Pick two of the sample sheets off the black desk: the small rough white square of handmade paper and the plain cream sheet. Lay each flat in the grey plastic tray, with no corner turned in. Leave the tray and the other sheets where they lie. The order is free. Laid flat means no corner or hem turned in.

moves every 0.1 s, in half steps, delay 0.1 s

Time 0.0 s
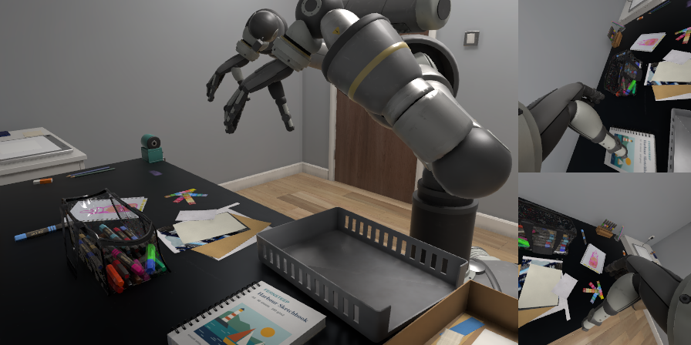C517 R477530523500600500401500511081t513490603i518589604m503590605r489590602l476588586e514498598 L498530422500600500599500489081t513510603i518411604m503410605r489410602l476412586e569537382

hold
R505500513
R511500537
R519500561
R524500574
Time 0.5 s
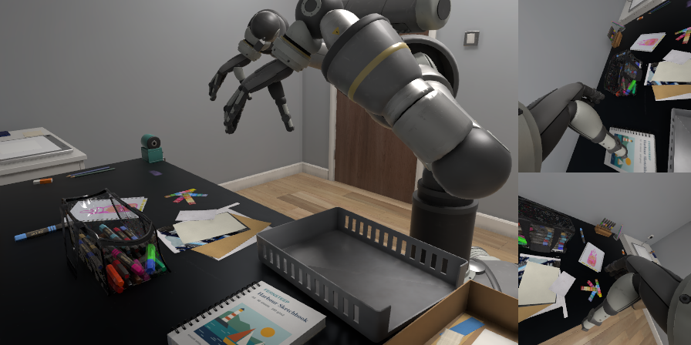C517 R479530530500600500401500511081t513490603i518589604m503590605r489590602l476588586e518499605 L498530422500600500599500489081t513510603i518411604m503411605r489410602l476412586e569537382

R527500580
R528500583
R525500579
R520500568
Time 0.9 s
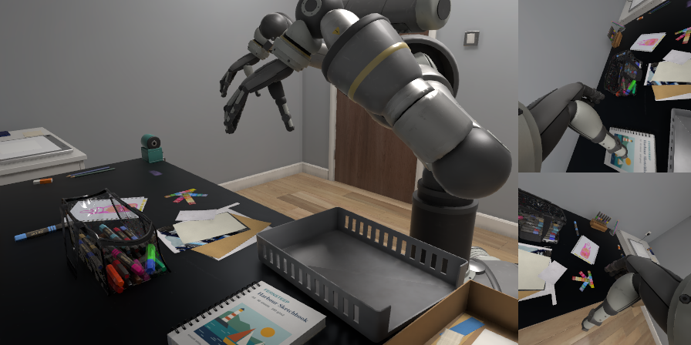C517 R485530546500600500401500511081t513490603i518589604m503590605r489590602l476588586e527502617 L498530422500600500599500489081t513510603i518411604m503411605r489410602l476412586e569537382

R515500550
R512500535
R507500521
hold
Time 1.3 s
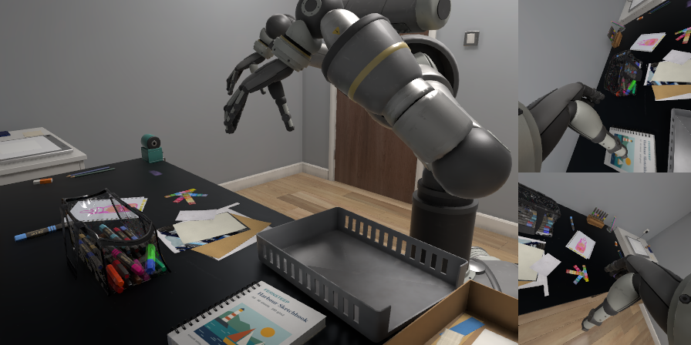C517 R488530556500600500401500511081t513490603i518589604m503590605r489590602l476588586e537504627 L498530422500600500599500489081t513510603i518411604m503411605r489410602l476412586e569537382

hold
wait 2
R500500500
Lt500503499i500496498m500498499
Lt500510495i500489494m500492496r500495498l500498499
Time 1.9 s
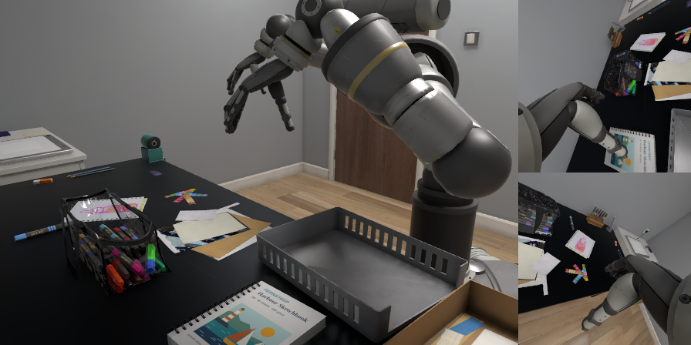C517 R488530557500600500401500511081t513490603i518589604m503590605r489590602l476588586e538505627 L498530422500600500599500489081t513510603i518411604m503410605r489410602l476412586e569537382

Lt499516491i500483490m500488493r500488493l499492495
Lt499517488i500481487m500482488r500485490l499489491
Lt498512490i500486489r500485489l498485486
Lm500491493
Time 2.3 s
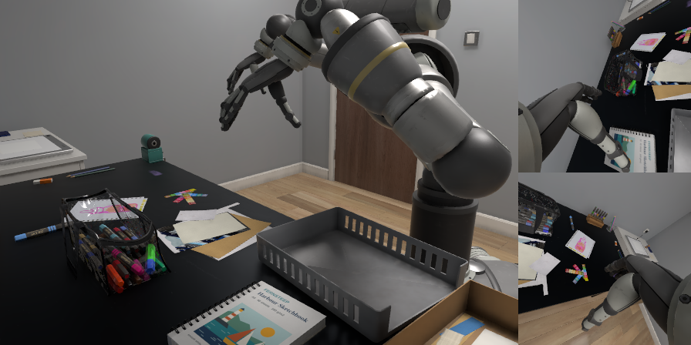C517 R488530557500600500401500511081t513490603i518589604m503590605r489590602l476588586e538505627 L498530422500600500599500489081t512527594i518396596m503396596r489398595l476405581e569537382

Li500496495m500496496r500493495
Lt501501498i500498497r500497497l499497496
R500496500 L500498500t502501499
R504480500501500503500e502500496 L504482500501500503500e499492502
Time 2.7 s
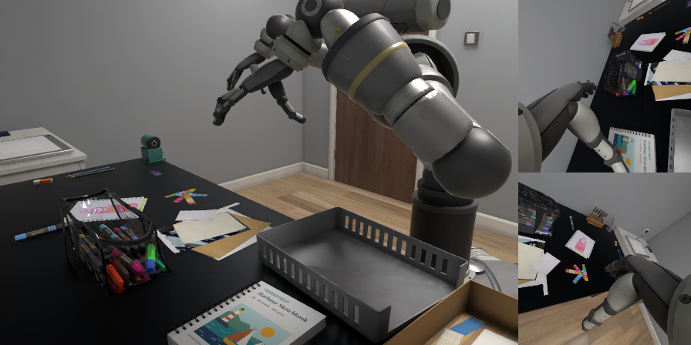C517 R488530557500600500401500511081t513490603i518589604m503590605r489590602l476588586e538504627 L498530422500600500599500489081t511531589i518390590m503389591r489389588l474396571e569537382

R507460499e509496491 L507462499e502476501
R507446499501500503500e516484486 L507448499501500503500e507454499
R504446500e519478485 L504448500499500502500e511440496
R498458499e517480484 L497456501e511438496
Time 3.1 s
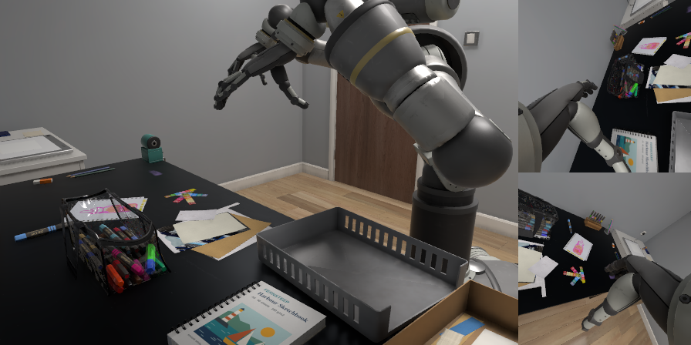C517 R489521556498600500401498511081t513490603i518589604m503590605r489590602l476588586e540502625 L500522422498600501599502489081t513531589i518390590m503389591r489389588l474396572e569531382

R493470501499500497500e519482485 L493468501499500497500e513442495
R493484501499500497500e520486487 L493480501499500497500e515452496
R495502502499500497500e508500493 L496498500499500497500e506478501
Re499508497 L496506500501500498500
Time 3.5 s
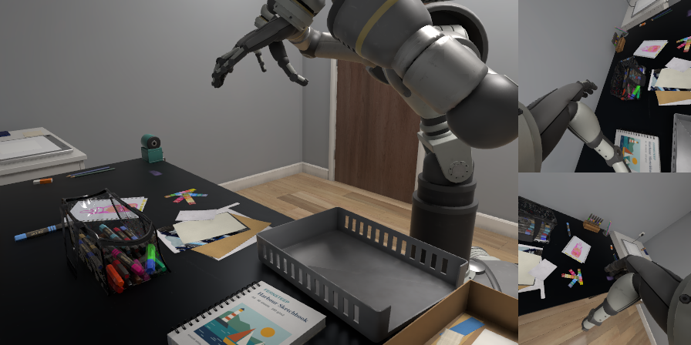C517 R489514557499600500401499511081t513490603i518589604m503590605r489590602l476588586e545498622 L499514422499600500599501489081t513531589i518390590m503389591r489389588l474396571e572518381

R494508499
hold
hold
R502496501 L502498501
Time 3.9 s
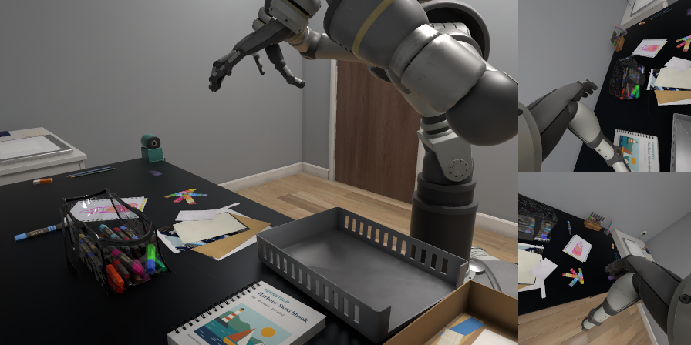C517 R488515556500600500401500511081t513490603i518589604m503590605r489590602l476588586e544499622 L498515422500600500599500489081t513531589i518390590m503389591r489389588l474396571e572518381

L496506500
L492510498503496499500
L488516496507494499500e493518505
L480528495511492496500e488530510
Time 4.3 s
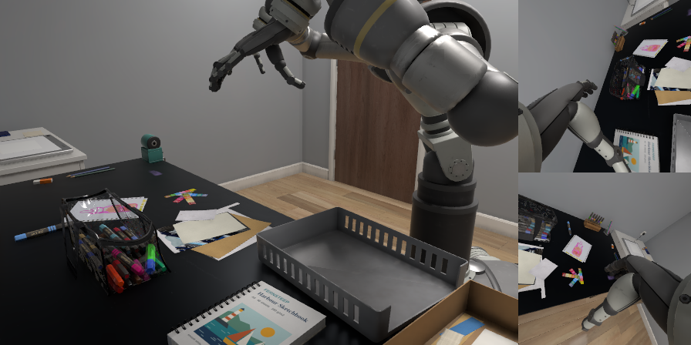C517 R488515557500600500401500511081t513490603i518589604m503590605r489590602l476588586e544499622 L497517422500600502600500491081t513531589i518390590m503389591r489389588l474396571e572520382

L471540495512488495500e485536513
L467550499512486495500e484540514
L463560506514486494500e476548522
L456568516515486492500e471554528
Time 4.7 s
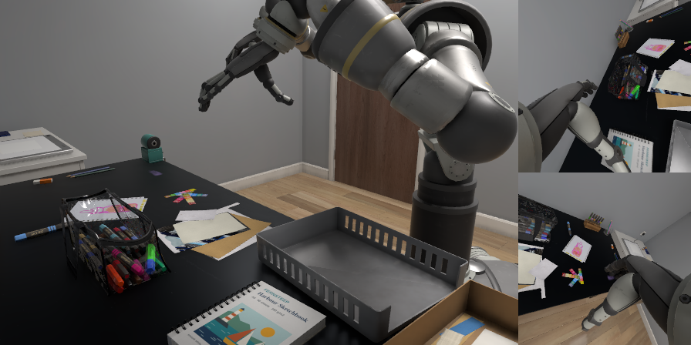C517 R488515557500600500401500511081t513490603i518589604m503590605r489590602l476588586e544499622 L491526422504599511600496499081t513531589i518390590m503389591r489389588l474396571e568529385

L451574527515486492500e464556533
L447580541513488491500e458554540
L443584557512490490500e451554545
L443582575510492489500e445550553
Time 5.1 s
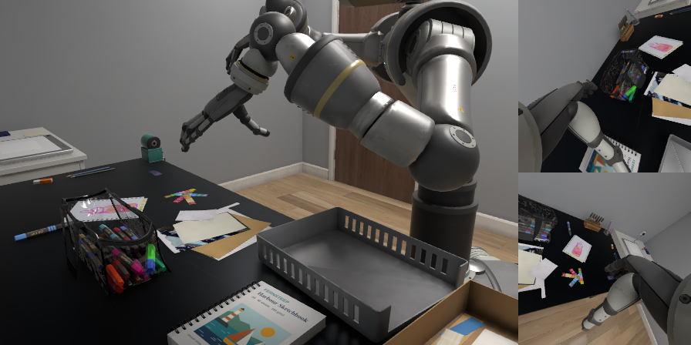C517 R488515557500600500401500511081t513490603i518589604m503590605r489590602l476588586e544499622 L480543430510597523599488508081t513531589i518390590m503389591r489389588l474396571e558541394

L445580589507496490500e441544560
L447570603502498492500e437536565
L451564614498500495500e435530568
L455556623495504497500e436522571
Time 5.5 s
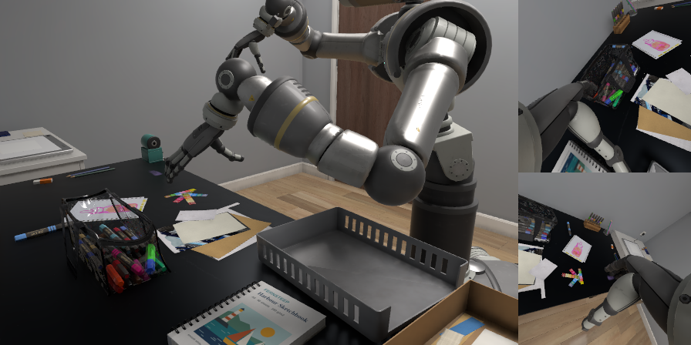C517 R488515557500600500401500511081t513490603i518589604m503590605r489590602l476588586e544499622 L469558448516595527598481511081t513531589i518390590m503389591r489389588l474396571e548548404

L460546625491506500500e437512574
L468534625488508505500e440504573
L474526621488508507500e445498571
L480518613487510509500e450492569
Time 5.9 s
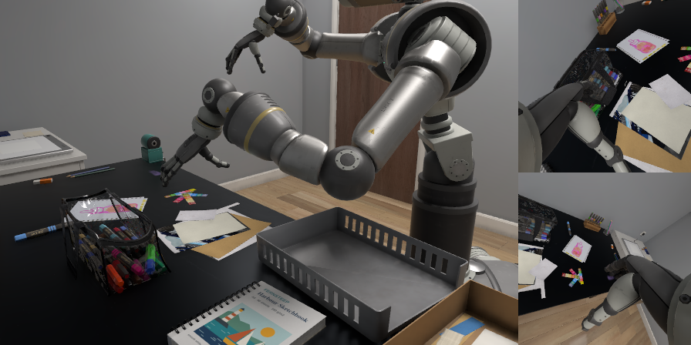C517 R488515557500600500401500511081t513490603i518589604m503590605r489590602l476588586e544499622 L460570478516597518598482507081t513531589i518390590m503389591r489389588l474396571e530551425

L484510604486510511500e456486563
L489506590486508511500e461484557
L491504576488508512500e469486549
L494500562490506511500e476486539
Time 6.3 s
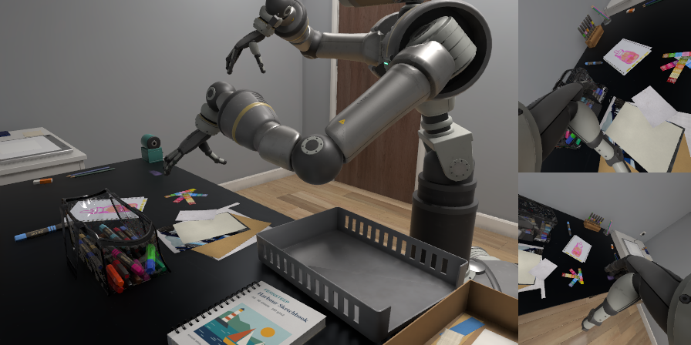C517 R488515557500600500401500511081t513490603i518589604m503590605r489590602l476588586e544499622 L457572498511599508599489502081t513531589i518390590m503389591r489389588l474396571e523549435

L497496547491506509500e482488531
L497498534494504508500e487492522
L497500519497502505500e492496512
L499500506
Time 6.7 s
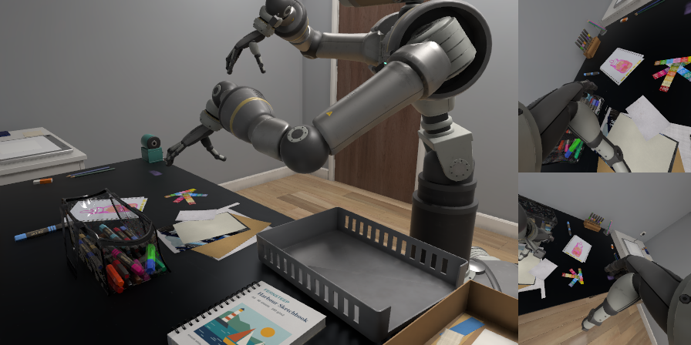C517 R488515557500600500401500511081t513490603i518589604m503590605r489590602l476588586e544499622 L455572509503600500600497499081t513531589i518390590m503389591r489389588l474396571e519546443

hold
hold
L500500500
L499504502t500499501i500502501m500501501r500501501l501500500
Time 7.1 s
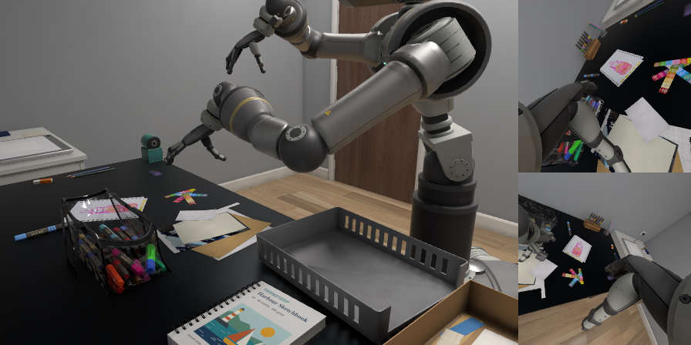C517 R488515557500600500401500511081t513490603i518589604m503590605r489590602l476588586e544499622 L455572509503600500600497498081t513531589i518390590m503389591r489389588l474396571e519546443

L496520507t500497503r500502502l501500500
L493540514t500499501i500501501r500501501l501502502
L489560523498500499500t500497503i500503503m500504503r500504503
L486574529t500492505i500504503m500503502r500505504l501503504
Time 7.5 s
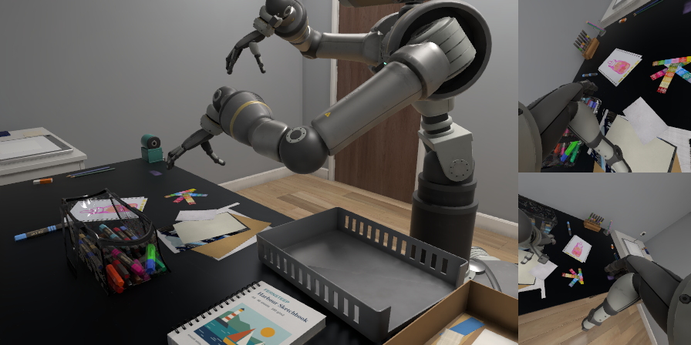C517 R488515557500600500401500511081t513490603i518589604m503590605r489590602l476588586e544499622 L454576511503600500600497498081t513530591i518391590m503390591r489390589l475396571e519547445

L486582529t500500499i500500501m500501501r500501501l500499500
L488584525t500499501i500502502m500502502r500502502l501502502
L493576519t500500501i500503503m500504504r500502502l501502502e509516527
L497564510m500504503
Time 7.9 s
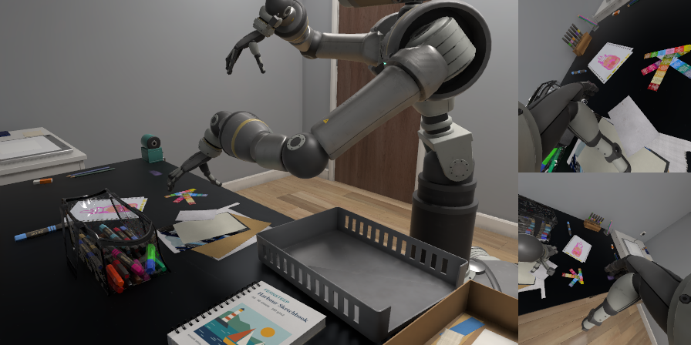C517 R488515557500600500401500511081t513490603i518589604m503590605r489590602l476588586e544499622 L451594517504600499600496498081t513527592i518393593m503393593r489393591l475398574e521553453

L499548502t500497502m500501500
L500534500t500486507i500510505m500505502
L497516501t500501499i500501500m500501501
L500506500t500501499i500501500m500500501
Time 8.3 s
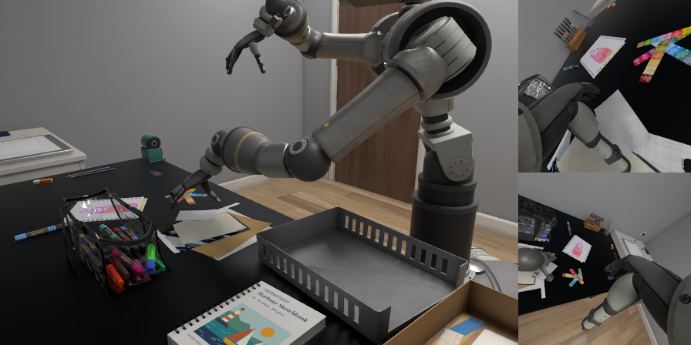C517 R488515557500600500401500511081t513490603i518589604m503590605r489590602l476588586e544499622 L451605518503600500600497498081t513520598i517401598m503398597r489396594l476401577e523555456

Lt500506497i500495498
Lt500502499
Li500499499
L500508500
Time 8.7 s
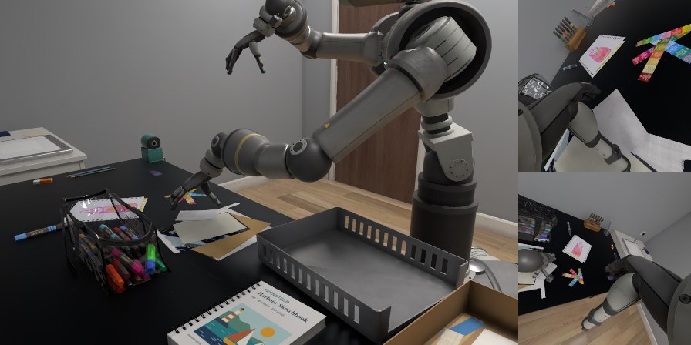C517 R488515557500600500401500511081t513490603i518589604m503590605r489590602l476588586e544499622 L451606518503600500600497498081t513524595i517397596m503397597r489396594l476401577e523555456

L499518502500502500500
L501524503
L501524503500502500500
L502520501
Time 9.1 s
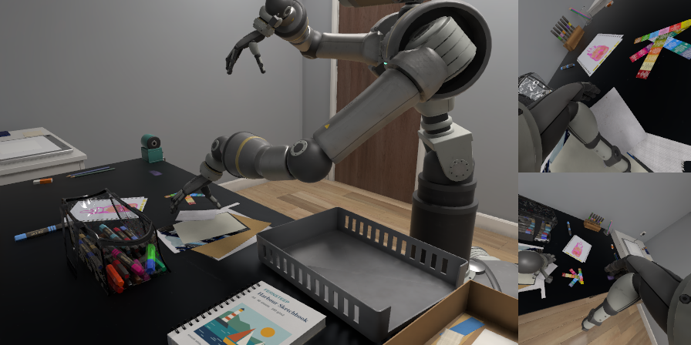C517 R488515557500600500401500511081t513490603i518589604m503590605r489590602l476588586e544499622 L451610519503600499600497497081t513524595i518398596m503397597r489396594l476401577e524557457

L500514500
L500510500
L500512500
L500512500
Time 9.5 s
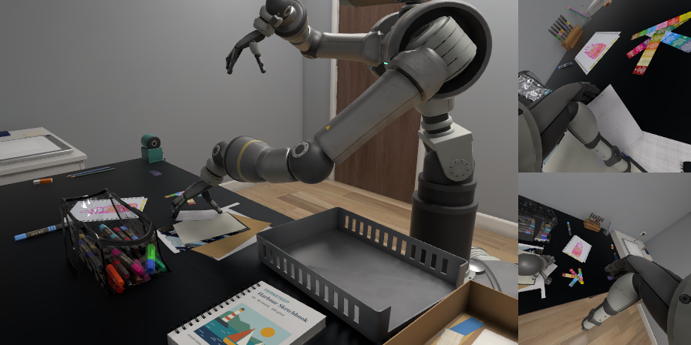C517 R488515557500600500401500511081t513490603i518589604m503590605r489590602l476588586e544499622 L451612519502600500600498497081t513524595i518398596m503396596r489396594l476401577e524557458

Lm501501501
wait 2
L501506498m501502502
L501504498t500498501r500503502l500501501
Lt500499501i500499499m500501500r500504503l500502502
Lt500495503i500501501m500502501r500505503l500503503
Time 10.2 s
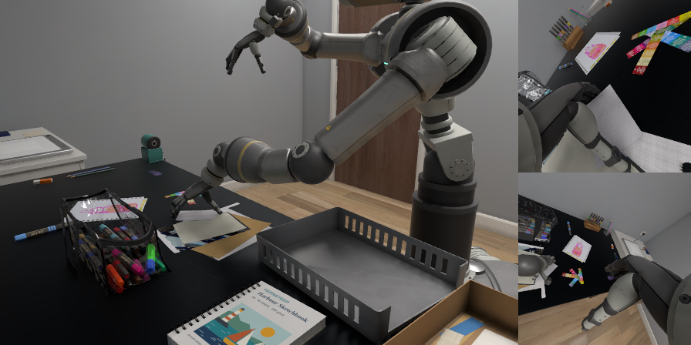C517 R488515557500600500401500511081t513490603i518589604m503590605r489590602l476588586e544499622 L451612519502600500600498497081t513524595i518398596m503395596r490396594l476401577e524557458

Lt500492504i500503502m500503501
Lt500489505i500505503m500504502
Lt500489505
Li500504502m500504502r500501501
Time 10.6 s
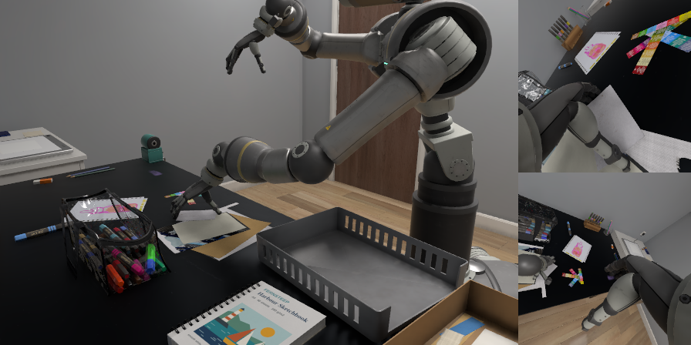C517 R488515557500600500401500511081t513490603i518589604m503590605r489590602l476588586e544499622 L451612519503600500600497497081t513520597i517400597m503396596r490401597l476404580e524557458

Lt500491504m500504502r500501501l500501501
Li500503502r500501501
L504506497t500491503m500504502r500502501
L505506498i500504502l500501501
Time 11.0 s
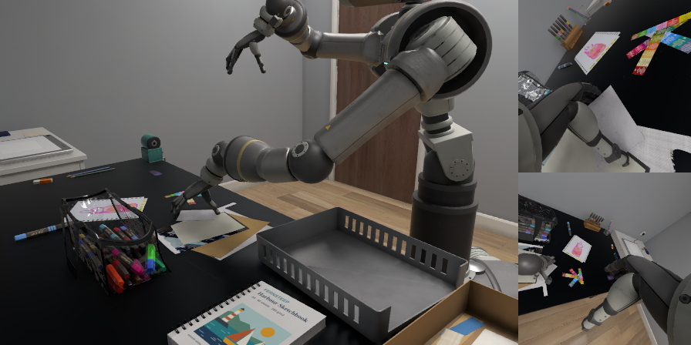C517 R488515557500600500401500511081t513490603i518589604m503590605r489590602l476588586e544499622 L451612519503600500600497497081t512517599i517402598m503397597r490402598l476405580e524557458

Lt500492503m500504502r500502501l500502501
L503506499t500492503
L505506498i500503501m500504502l500501501
L508504497r500501501
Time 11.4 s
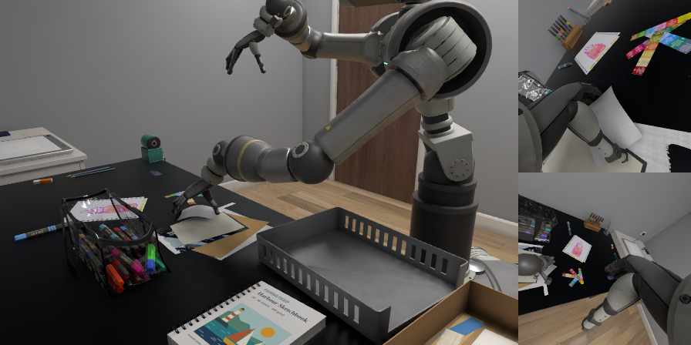C517 R488515557500600500401500511081t513490603i518589604m503590605r489590602l476588586e544499622 L451611519503600500600497497081t512514601i517404599m503400598r490404599l477407582e524557457

Lt501493502i500503501l500501501
Lt500494502m500503502r500502501l500502501
Lt500494502i500503502l500502501
Lt500494502m500503502r500502501
Lt500493502m500504502l500501501
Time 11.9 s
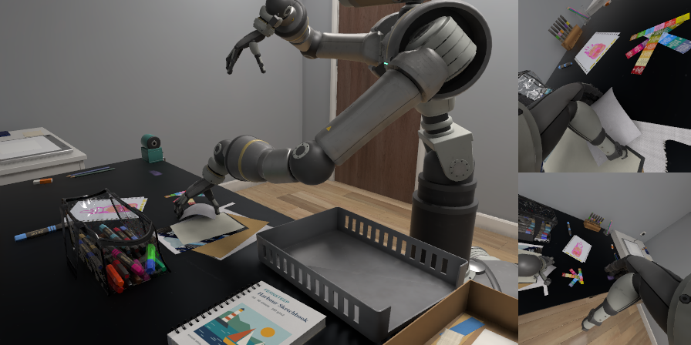C517 R488515557500600500401500511081t513490603i518589604m503590605r489590602l476588586e544499622 L452611519503600500600497497081t513510602i517407601m503402600r490406600l477409583e525557457

L505506498t500492502i500503502m500504502r500502501l500501501
L510506498i500504502m500504502r500502501l500502502
L508506497t500493502m500504502r500502501
Lt500494501i500504501m500504501r500502501l500502502
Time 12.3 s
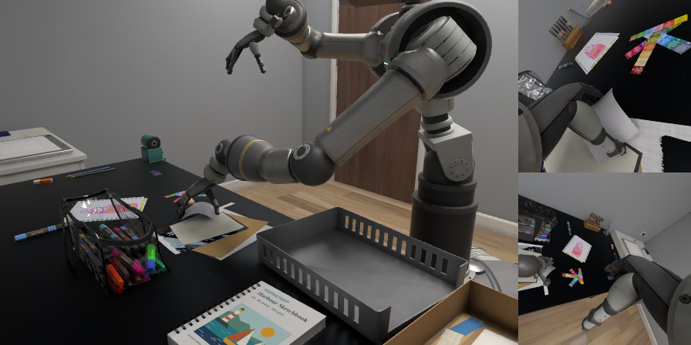C517 R488515557500600500401500511081t513490603i518589604m503590605r489590602l476588586e544499622 L453610519503600500600497497081t512506603i517409602m503404602r490408601l477410584e525558456

L508504497t500494501i500504501m500504501r500502501
L513504497
L508504497
Lt500494502i500507503m500508503r500503500l500502501
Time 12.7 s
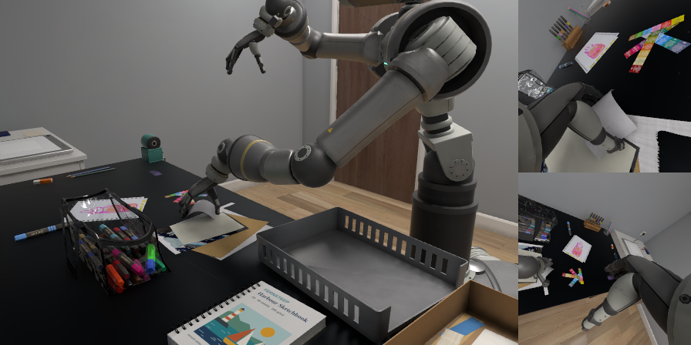C517 R488515557500600500401500511081t513490603i518589604m503590605r489590602l476588586e544499622 L455610519503600500600497497079t513501604i517412603m503408603r490410602l477412586e525558455

Lt500494502i500509503m500510503r500506500l500505503
Lt500496501i500507502r500509500l500507504
Lt500499500i500504501r500509500l500507504
hold
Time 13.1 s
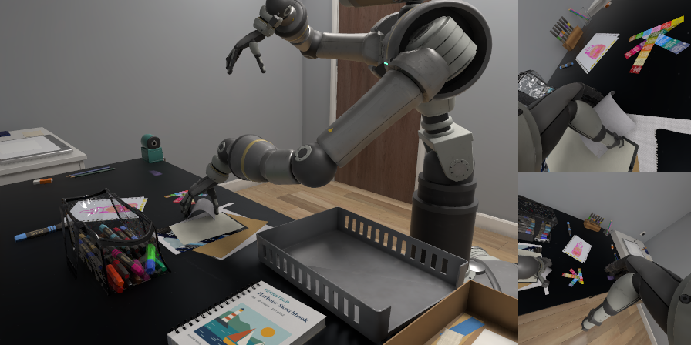C517 R488515557500600500401500511081t513490603i518589604m503590605r489590602l476588586e544499622 L455610519503600500600497497070t513498605i517419606m503413605r490417602l477417589e526558455

Lt500499500
L504506497t500495500i500502500
L505504498m500506501
L505502498t500495500i500503500r499501500l500501500
Lt500495500i500503500m500506500r500502500l500502501
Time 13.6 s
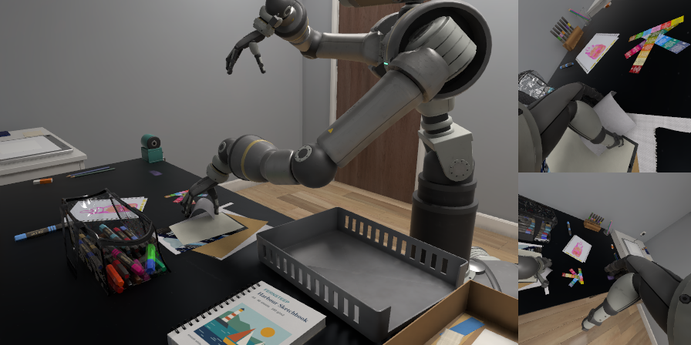C517 R488515557500600500401500511081t513490603i518589604m503590605r489590602l476588586e544499622 L455610519503600500600497497066t513496605i517421606m503415605r490421602l477421590e526558454

L504502500t500495500i500503500m500506500r500503500l500502501
L505502498t500495500i500503500r500503500l500502501
L505502498t500495500i500504500m500505500r500504500l500503501
L504500500t500495500i500504500m500504500r500504500l500504501
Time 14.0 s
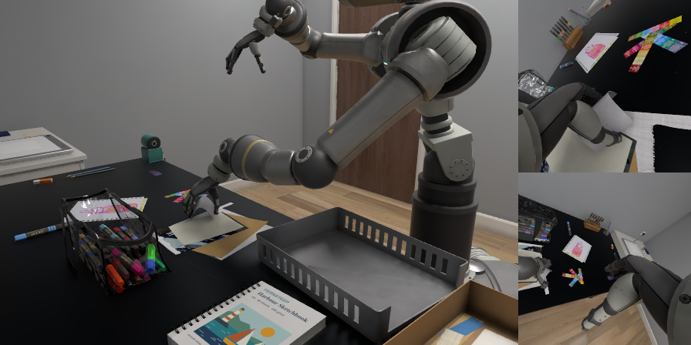C517 R488515557500600500401500511081t513490603i518589604m503590605r489590602l476588586e544499622 L456610518503600500600497497057t513492605i517424606m503421605r490424602l477423591e526559454

L504500500i500504500m500504500r500504500
Lt500496499i501504500m500504500r500504500l500503500
L503500499t500498499m500504500r500504500l500503500
Lm500504500r500504500l500504500
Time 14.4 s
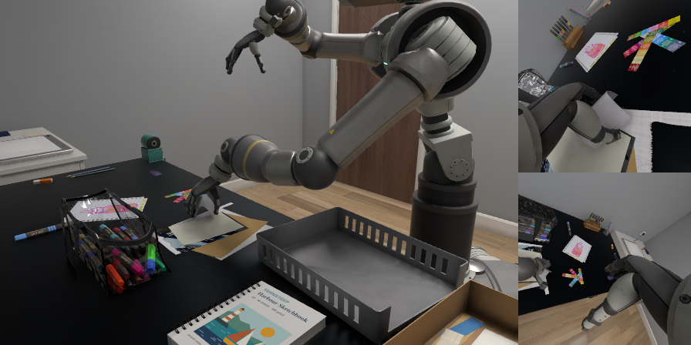C517 R488515557500600500401500511081t513490603i518589604m503590605r489590602l476588586e544499622 L457609518503600500600497497048t513488605i517429606m503425605r490429602l477428592e526559453

Li500502500m500504500r500505500l500504500
Ll500504500
Lr500503500
Li500501499m500502500r500502500
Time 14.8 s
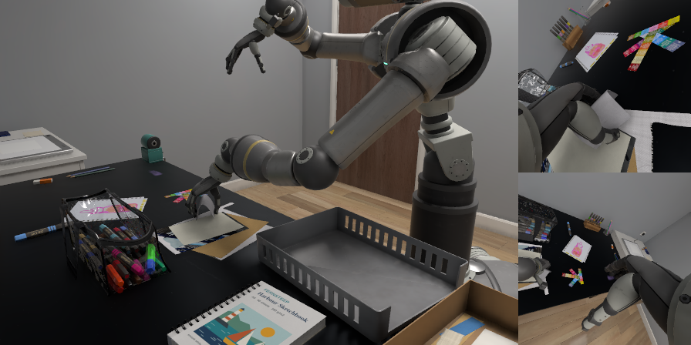C517 R488515557500600500401500511081t513490603i518589604m503590605r489590602l476588586e544499622 L457609518503600500600497497045t513487604i518431606m503429605r490434602l477433592e526559453

L500498500r500502500l500501500
L500492500i500501500l500502500e493492496
L500486500i500501500m500501500r500502500
L500480500m500501500
L500476500
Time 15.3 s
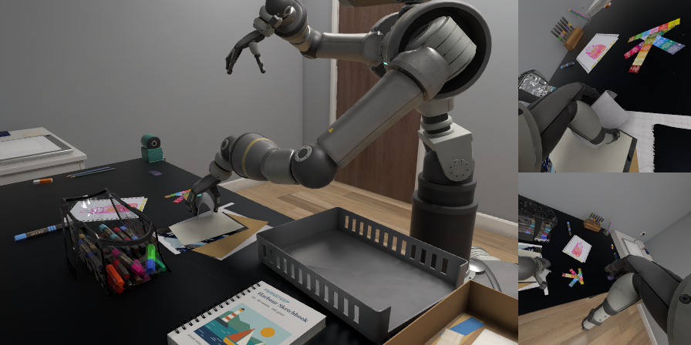C517 R488515557500600500401500511081t513490603i518589604m503590605r489590602l476588586e544499622 L457607518503600500600497497044t513487604i518432605m503431605r490436602l477435592e525558452

L500470500i500501500m500501500
L500470500t500499500r500501500l500501500
L500474500
L500480500
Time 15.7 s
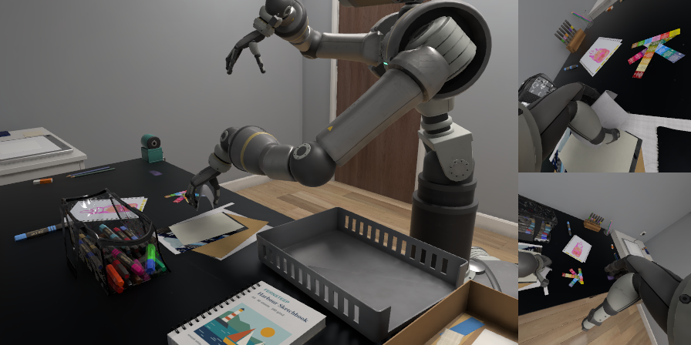C517 R488515557500600500401500511081t513490603i518589604m503590605r489590602l476588586e544499622 L457601518503600500600497497042t513487604i518433605m503432605r490437602l477435592e524556451

L500488500m500501500
hold
L500500500
Li500501500r500501500
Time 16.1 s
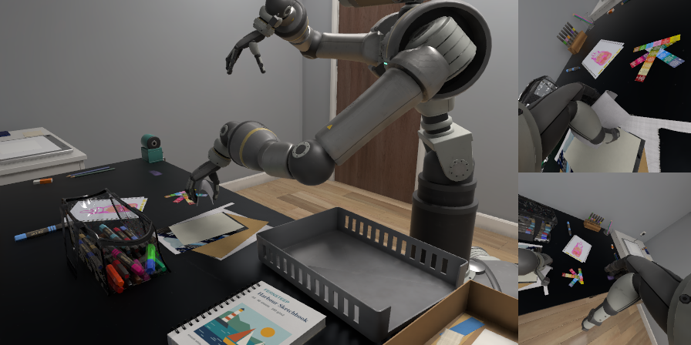C517 R488515557500600500401500511081t513490603i518589604m503590605r489590602l476588586e544499622 L457598518503600500600497497042t513487604i518433605m503433605r490437602l477436592e524556451

Ll499501500
L507496495
L520484483t500499500
L536472468
L550464458
